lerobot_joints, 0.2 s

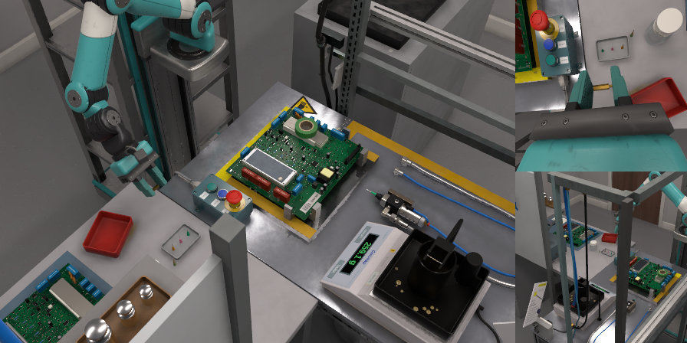R joints 82 42 112 -44 14 113, 472 -505 120, 68 1 -73, 2 -100 0, 30. Torso joints 744. Camera 1180 -978 1210, -39 48 -79, 79 62 -2
{"j1.pos": 81.6, "j2.pos": 41.8, "j3.pos": 112.1, "j4.pos": -44.2, "j5.pos": 14.2, "j6.pos": 113.0, "grip.pos": 32, "t1.pos": 743.9}

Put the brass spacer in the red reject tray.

{"j1.pos": 85.4, "j2.pos": 47.6, "j3.pos": 102.8, "j4.pos": -45.6, "j5.pos": 18.1, "j6.pos": 114.2, "grip.pos": 22, "t1.pos": 743.9}
